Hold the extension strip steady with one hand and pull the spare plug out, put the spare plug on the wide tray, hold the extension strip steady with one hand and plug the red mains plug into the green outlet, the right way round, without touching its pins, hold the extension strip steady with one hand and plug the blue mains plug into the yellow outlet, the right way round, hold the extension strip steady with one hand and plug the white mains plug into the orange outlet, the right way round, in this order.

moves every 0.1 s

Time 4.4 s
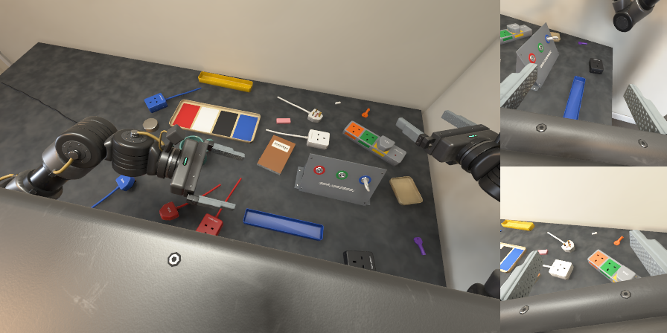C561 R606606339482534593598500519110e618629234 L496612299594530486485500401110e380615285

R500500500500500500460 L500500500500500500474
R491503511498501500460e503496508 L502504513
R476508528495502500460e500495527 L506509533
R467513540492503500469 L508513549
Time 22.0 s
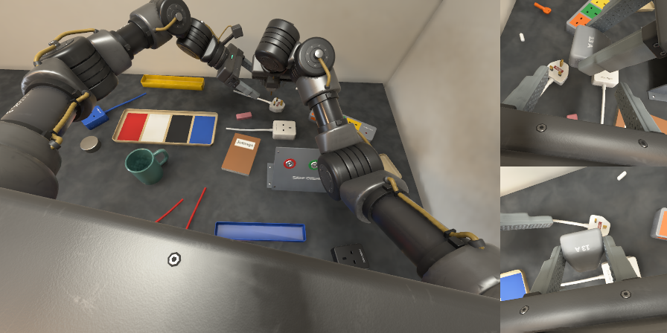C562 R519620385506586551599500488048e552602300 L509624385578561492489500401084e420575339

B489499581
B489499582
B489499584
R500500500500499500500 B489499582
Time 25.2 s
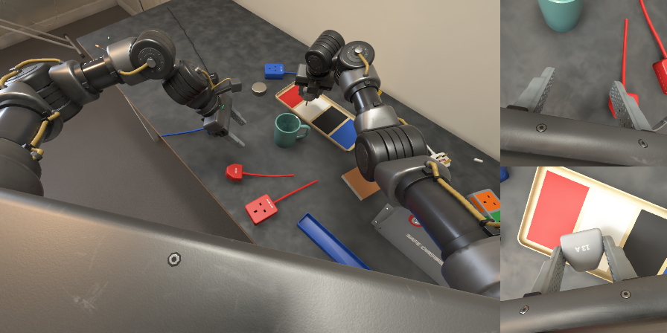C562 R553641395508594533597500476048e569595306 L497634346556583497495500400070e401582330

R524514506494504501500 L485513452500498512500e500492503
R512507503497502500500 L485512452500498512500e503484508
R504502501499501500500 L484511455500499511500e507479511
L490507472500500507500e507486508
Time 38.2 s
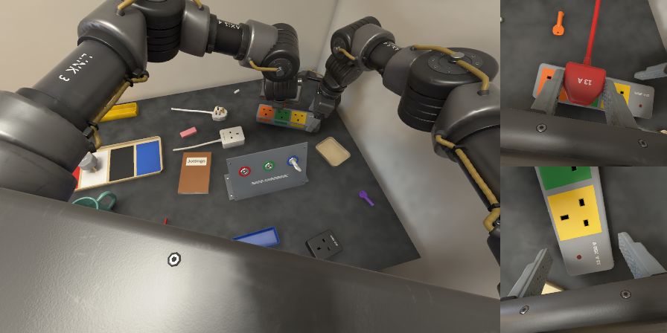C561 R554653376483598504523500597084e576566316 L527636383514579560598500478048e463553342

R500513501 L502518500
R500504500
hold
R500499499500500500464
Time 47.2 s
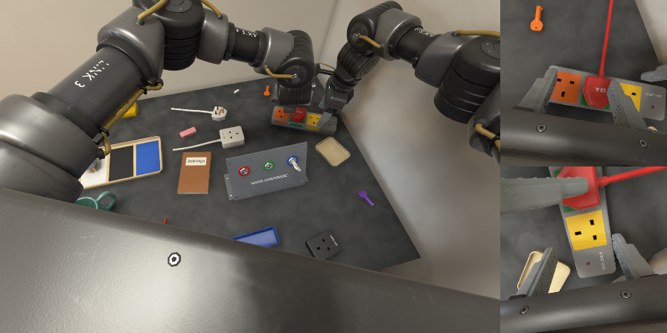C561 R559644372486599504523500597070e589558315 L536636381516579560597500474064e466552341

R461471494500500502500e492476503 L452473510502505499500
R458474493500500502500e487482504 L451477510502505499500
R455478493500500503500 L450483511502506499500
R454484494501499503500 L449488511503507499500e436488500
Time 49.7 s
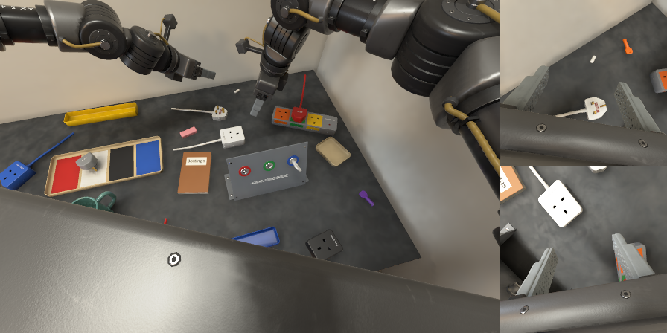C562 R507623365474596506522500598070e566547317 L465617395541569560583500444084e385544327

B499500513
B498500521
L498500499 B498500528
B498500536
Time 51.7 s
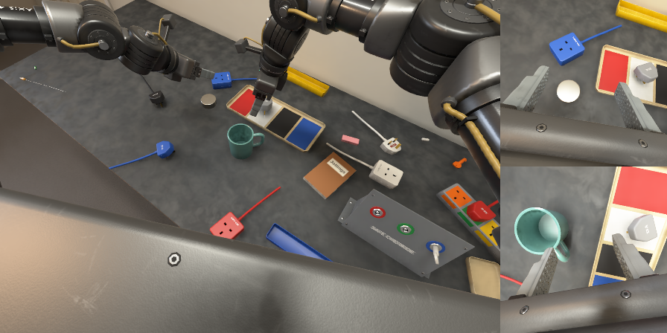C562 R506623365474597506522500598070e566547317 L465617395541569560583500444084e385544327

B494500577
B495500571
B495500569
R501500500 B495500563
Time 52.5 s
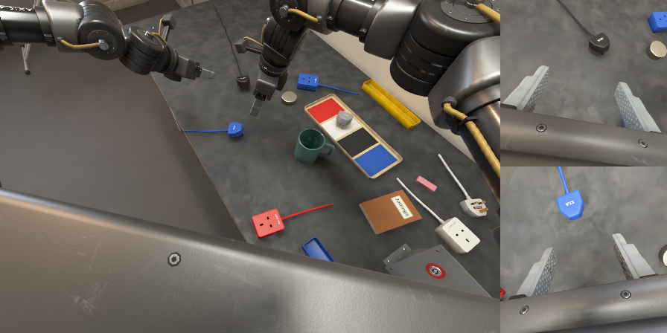C562 R507623365474597506522500598070e566547317 L465617395541569560583500444084e385544327

B498500531
B498500524
R501500500 L501500500 B498500516
R502500499 L502499500 B499500508
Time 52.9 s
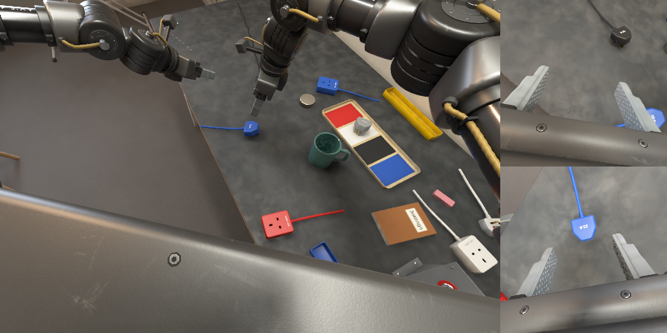C562 R507623365474597506522500598070e566547318 L465617395541569560583500444084e385544327

hold
hold
hold
hold
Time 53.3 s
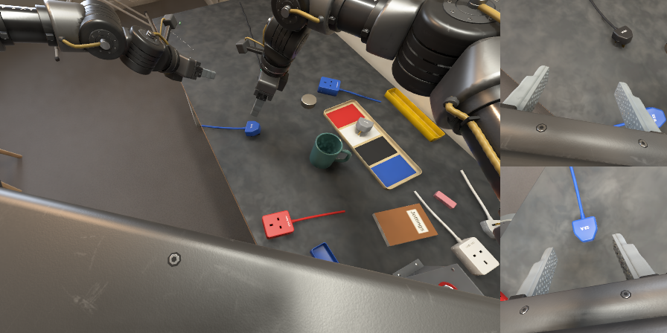C562 R507623365474596506522500598070e566547317 L465617395541569560583500444084e385544328

hold
R496515500
R493530501
R491537502500499500500
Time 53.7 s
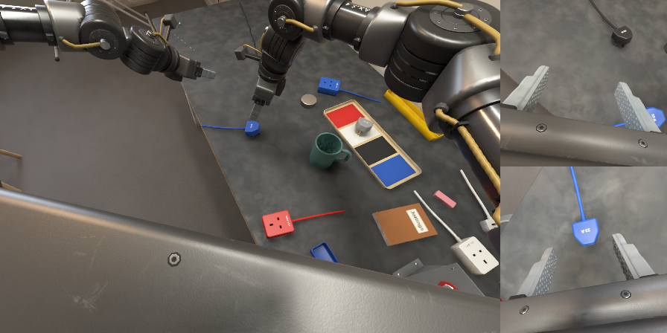C561 R505629366474596506522500598070e564551318 L465617396541569560583500444084e385544328

R491533502
R494520501
R498507500
hold
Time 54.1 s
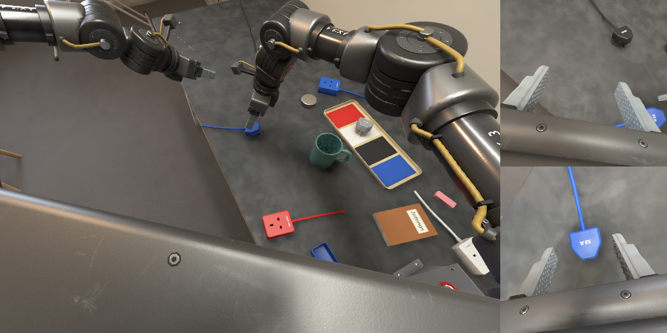C562 R503638366474597505521500598070e560556317 L465617395541569560583500444084e385544327

hold
hold
hold
R499508500
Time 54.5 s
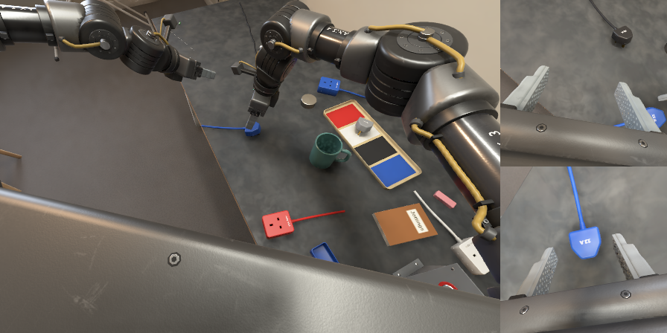C562 R503638366474596506521500598070e560557317 L465617395541569560583500444084e385544327

R498517500
R498520500
R497519501
R498518500
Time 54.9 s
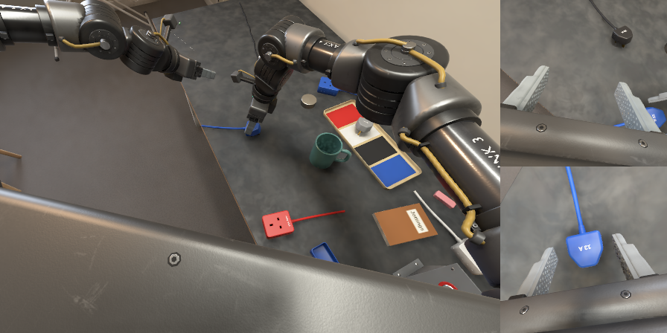C561 R502645366474596505521500598070e556561316 L465617395541569560583500444084e385544328

R498515500
R499509500
hold
hold
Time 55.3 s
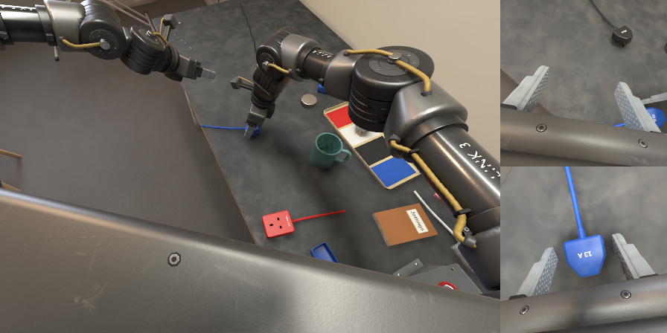C561 R502650366474596505521500598070e555564316 L465617395541569560583500444084e385544328

R500499500500500500465
hold
hold
R501500500
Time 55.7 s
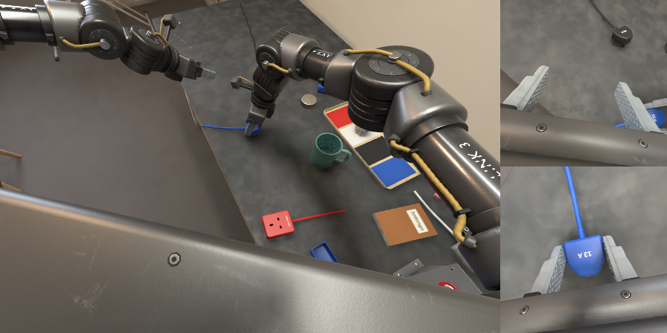C561 R502650366474596505521500598048e555564316 L465617395541569560583500444084e385544328

hold
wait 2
R500492500
R500484500
R499477500
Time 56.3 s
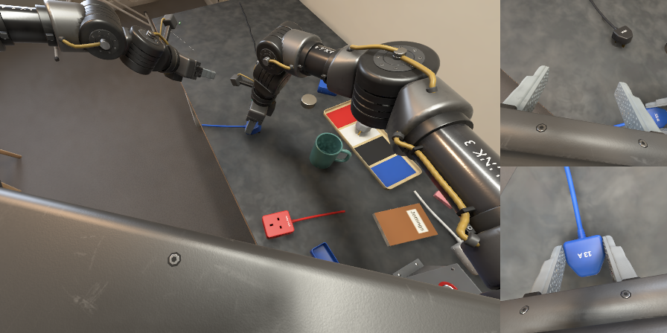C562 R502647366474597506521500598048e556562316 L465617395541569560583500444084e385544327

R499474500500501500500
R501468504501507501500
R503465507502513502500 L501500500500501500500
R504466510502517502500 L507502500500507499500
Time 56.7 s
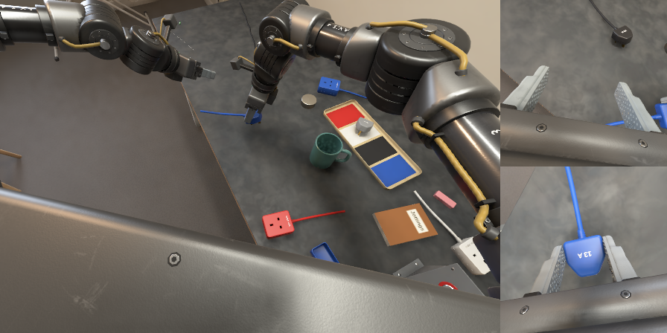C561 R502634368474596510531499595048e561555317 L465617395541569560583500444084e385544328

R505471510503519502500 L513504499501514498500
R504476510503519502500 L515506499502517498500
R505478511503519503500 L515507499502517498500
R505480511503519503500 L516506499501518497500
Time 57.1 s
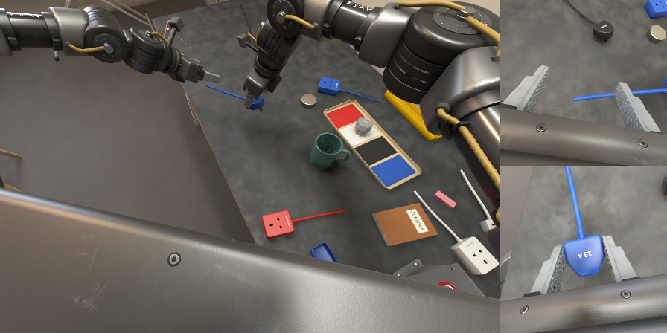C561 R504623372475595521556496583048e566550317 L471619395555566551568499427084e386547328

R506481511503520502500 L516506498501518497500
R505484510503519502500 L516505498501517497500
R505486510503519502500 L515506498501517498500
R505488510503519502500 L514506499501517498500
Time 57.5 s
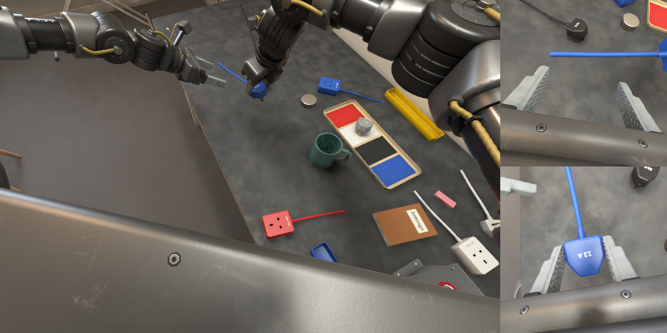C561 R506616377480593532577495563048e567548317 L478622395569564535547498412084e389550330

R505489510503519502500 L515506498501517497500
R506491510503519502500 L514506498501517497500
R506492510504519502500 L514506498501518498500
R506494510504519502500 L514506498501518498500
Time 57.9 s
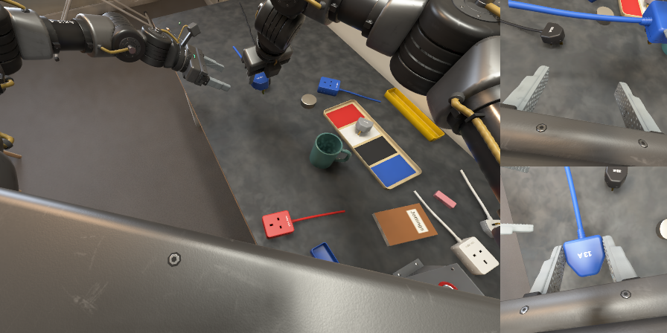C561 R509612381487590541592496539048e566547317 L484625394578560517523498403084e396553334

R507497509503519502500 L514506498501517498500
R507499509503519502500 L514506498501517498500
R506501509503519503500 L513505498501516498500
R506505509503519502500 L508504499501510498500
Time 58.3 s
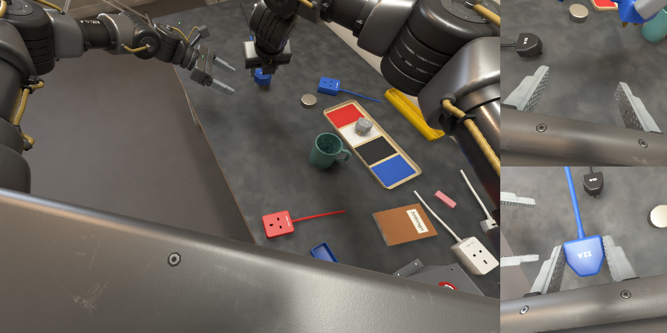C562 R511611386496588547599498512048e562547317 L490627393581558497497499400084e407556339

R506508509503518502500
R503505505503511501500
hold
R500500499500501500500
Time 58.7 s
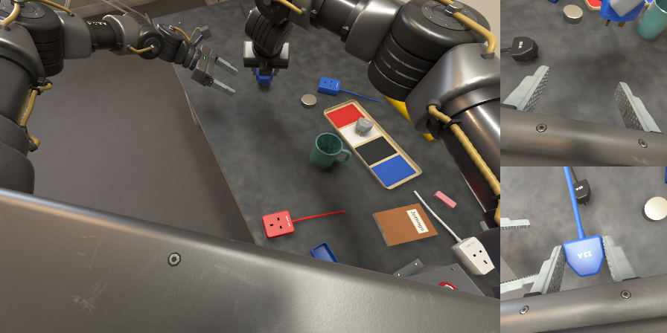C562 R513614388503587550600500494048e559549317 L490628393582557495494500400084e409557339

hold
hold
hold
B500500497
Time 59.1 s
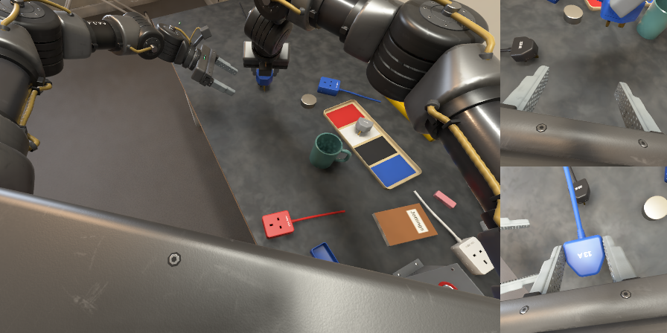C562 R513614388503587550600500494048e558549317 L490628393582557495494500400084e409557339

B500500491
B500500483
B500500476
R502499500 L502499499 B500500469
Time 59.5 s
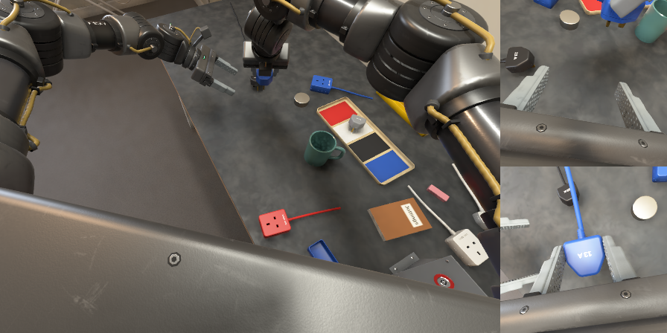C561 R513614388503587550600500494048e559549317 L490628393582557495494500400084e409557339

R502499500 L502499499 B500500463
B500500457
R501500499 L501500500 B500500452
L501500500 B500500446
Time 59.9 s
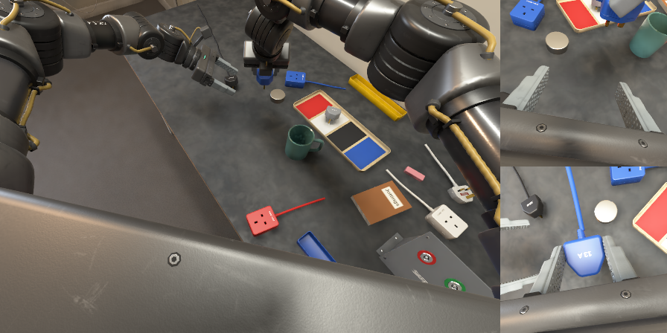C562 R513614388503587550600500494048e561549316 L491627393582557495494500400084e411557341

R502500500 B500500441
B500500436
B500500431
B500500428
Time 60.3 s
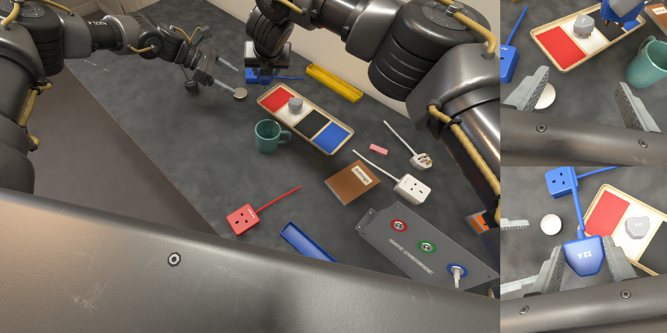C562 R514614388503587550600500494048e562549315 L491628393582557495494500400084e412557342

L501500500 B500500424
R501499499 B500500422
L501499499 B500500419
B500500418
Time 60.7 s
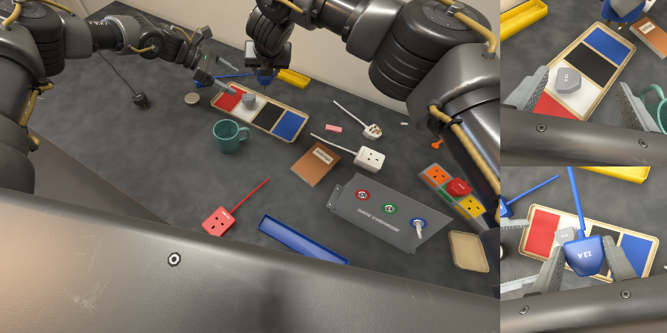C562 R514614388503587550600500494048e559549317 L491628393582557495494500400084e409557339

B500500417
B500500417
B500500416
B500500415
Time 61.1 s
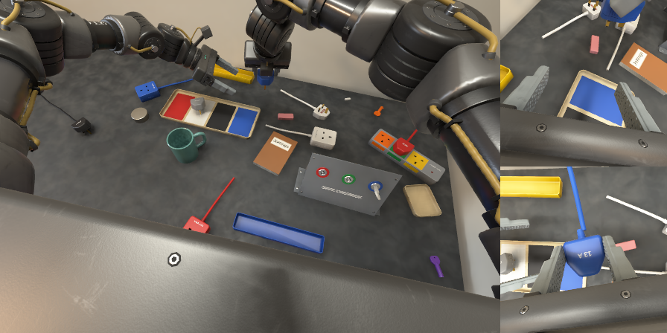C562 R514614388503587550600500494048e560549317 L491628393582557495494500400084e409557339

B500500418
B500500419
B500500422
B500500425
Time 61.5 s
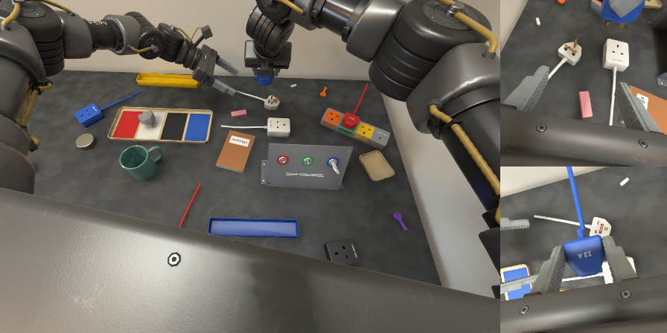C562 R514614388503587550600500494048e562549315 L491628393582557495494500400084e412557342

B500500427
B500500431
B500500435
B500500440
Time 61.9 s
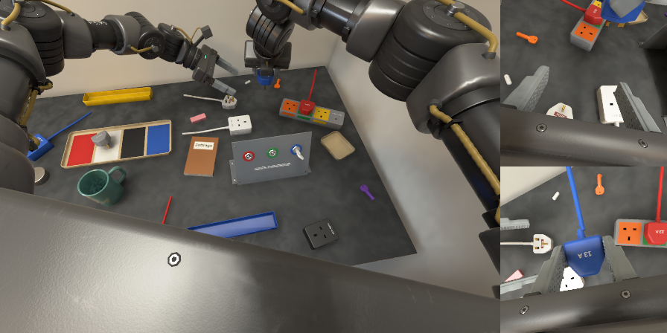C562 R514614388503587550600500494048e562549316 L491628393582557495494500400084e412557342

R499499499 B500500446
B500500452
L498500500 B500500457
R499500500 B500500463
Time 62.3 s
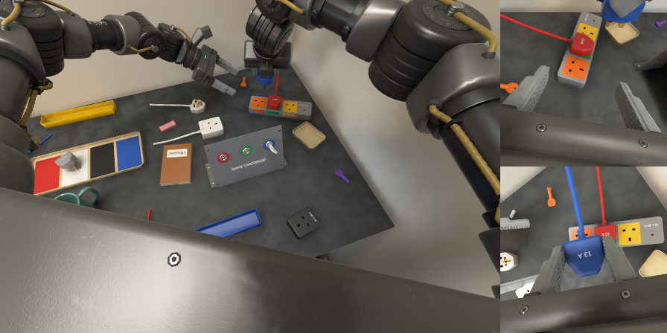C562 R514614388503587550600500494048e559549317 L491628393582557495494500400084e409557340

R499500500 B500500471
B501500477
L498499499 B501500483
R498500500 B500500490
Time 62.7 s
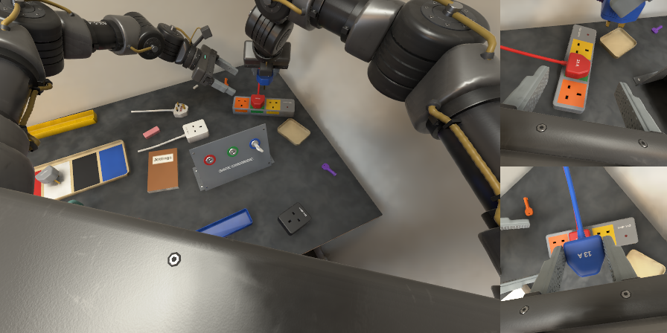C561 R513614388503587550600500494048e559549317 L490628393582557495494500400084e409557340

hold
R499499499
hold
L500500500
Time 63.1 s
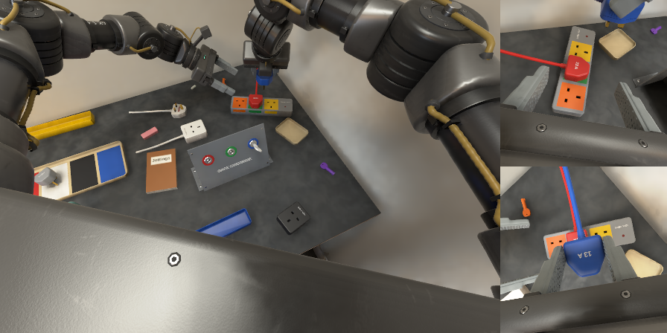C561 R513614388503587550600500494048e559549317 L490627393582557495494500400084e409557340

hold
hold
hold
R508518506 L505515501
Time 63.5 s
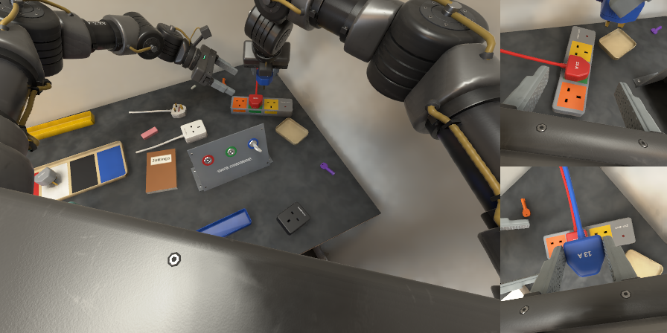C561 R513614388503587550600500494048e559549317 L490627393582557495494500400084e408557339

R516536514 L511530503
R520545518 L515538504500501500500
R519542517500501500500 L514534505
R512526509 L508521501
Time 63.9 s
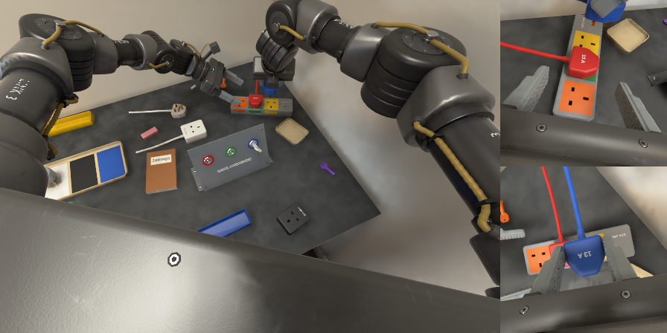C562 R520630394503587549600500493048e559559316 L495641394582557494493500400084e417568340

R504508502501500500500 L502507499
hold
L500499499
hold
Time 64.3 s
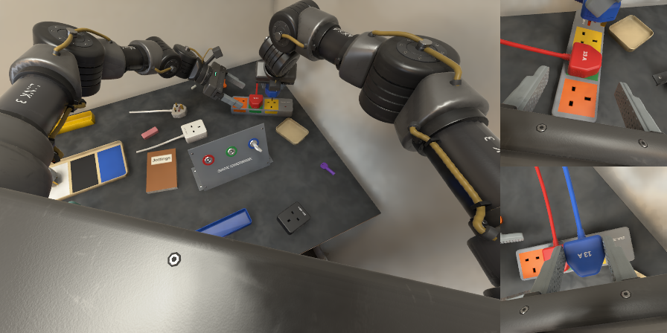C561 R521632395503587550600500493048e560560317 L496643395582557495493500400084e419569341

hold
R501500501 L501500500
R501500501 L501499500
hold
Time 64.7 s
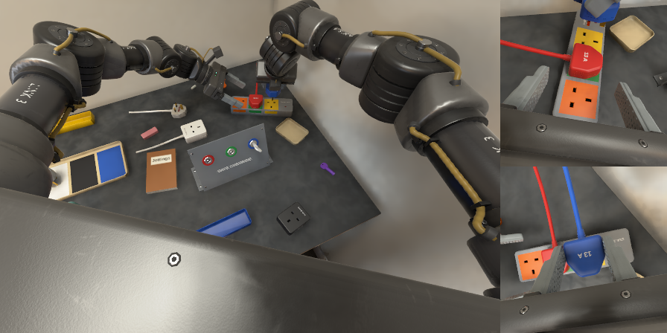C561 R522633396504587550600500493048e560560317 L496643395582557495493500400084e419569341

hold
R500506500 L500515501
R500512499 L500528500500501501500
R500515499 L500531499
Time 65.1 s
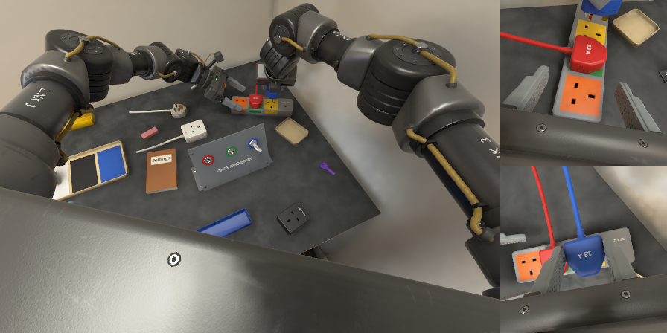C561 R522635395504587550600500493048e559562317 L496649395582558494493500400084e423574340

R500513501501500500500 L500522500500500500500
R500507500 L500513499
L500504500
hold
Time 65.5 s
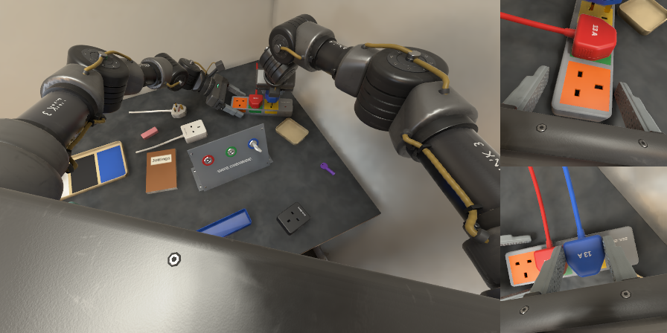C562 R521639395504586550600500493048e559564316 L496655395582557494493500400084e426579339

R500500500 L500500500500500500464
hold
hold
hold
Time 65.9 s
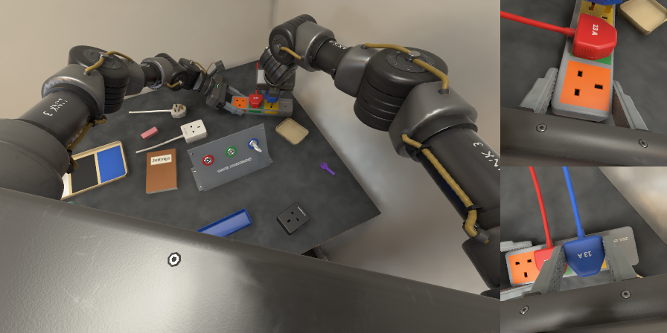C562 R521639396504586550600500493048e559564316 L496655395582557494493500400063e426580339

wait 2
L500500499
L500504499500500501500
L500508499499500502500
L499509499
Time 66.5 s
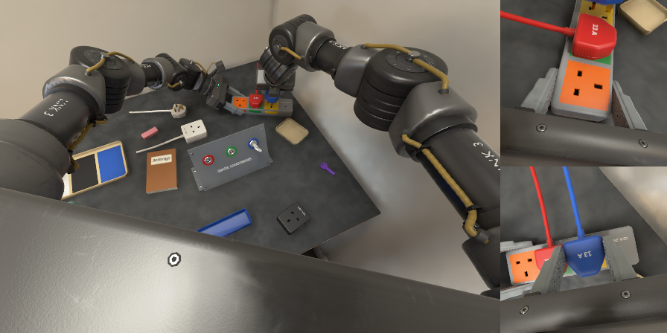C561 R521639396504586550600500493048e559564316 L496655395582558494493500400061e427580339

hold
hold
hold
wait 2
R499501502
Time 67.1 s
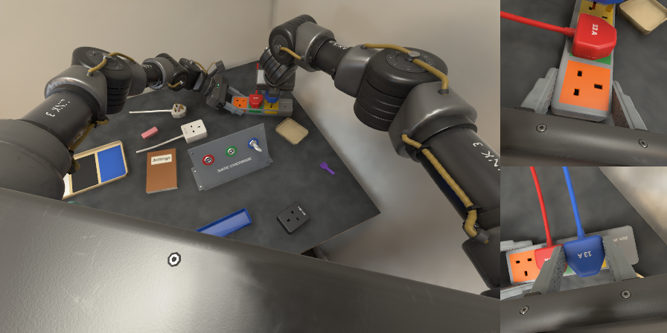C561 R521639396504586550600500493048e559564317 L496655396581558494492500400061e428580340

L500509499499499502500
hold
hold
hold
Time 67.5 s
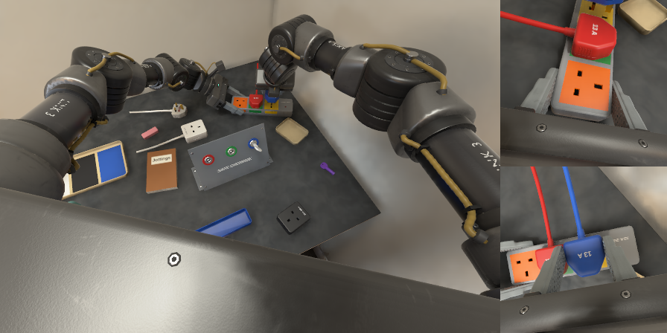C561 R521639396504586550600500493048e558564317 L496655396581558494493500400061e428580340

R501503502499501500500
R502505502498502500500
R501505502499502500500
R501504502
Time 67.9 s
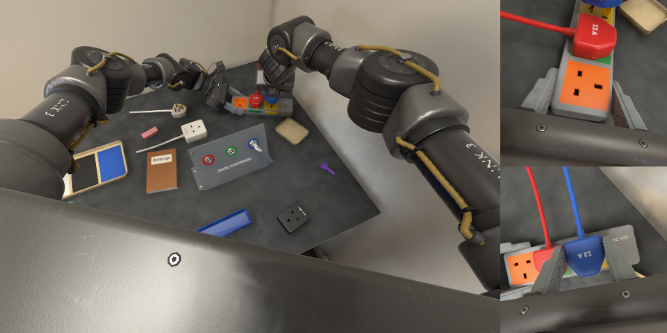C561 R522640396505587549600500491048e556565316 L496655396581558494493500400061e428580340

R501505501
R501506501
hold
hold
hold
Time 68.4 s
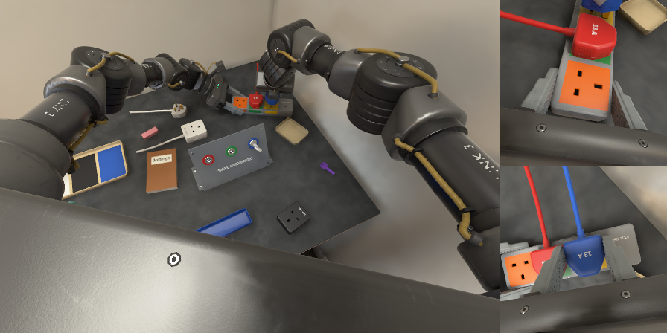C561 R522641396505587549600500491048e556566316 L496655396581558494493500400061e427580340

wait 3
R501502501
hold
hold
R501508501 L499509499
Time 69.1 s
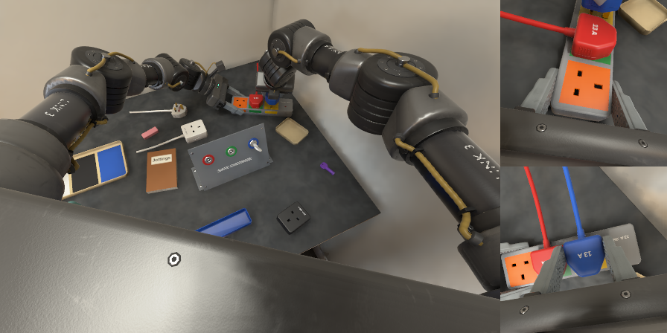C561 R522641396504587549600500491048e556566316 L496655396581558494493500400061e427580340

R501513502
R501512501
R501506501499500499500
R501503501
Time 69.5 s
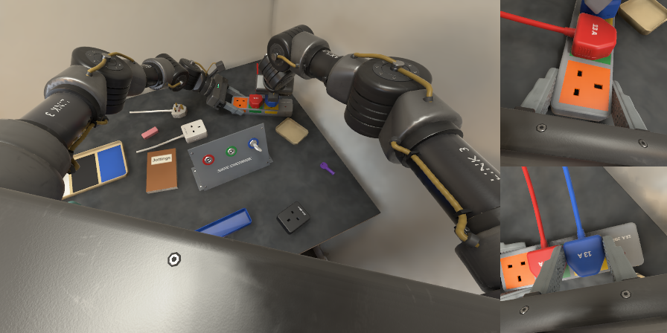C561 R522644396504587550600500491048e555568316 L496655396581558494493500400061e427580340

R501500501499500500510
R501500501500500500509
hold
hold
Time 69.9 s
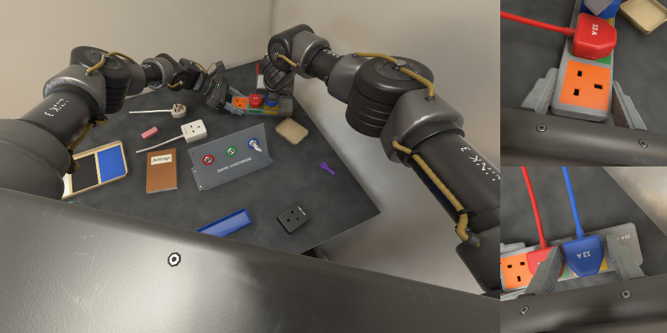C561 R522644396504587550600500491057e556567316 L496655396581558494493500400061e427580340

R500500501
R499494499
R500488498
R500490499
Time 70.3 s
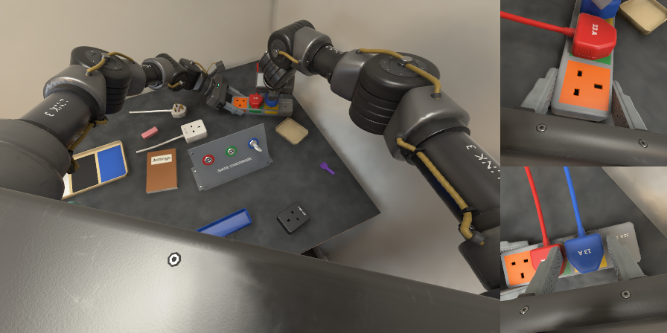C561 R522641395505587550600500491057e558566316 L496655396581558494493500400061e427580340

R500496500
hold
hold
R500502501499500500460
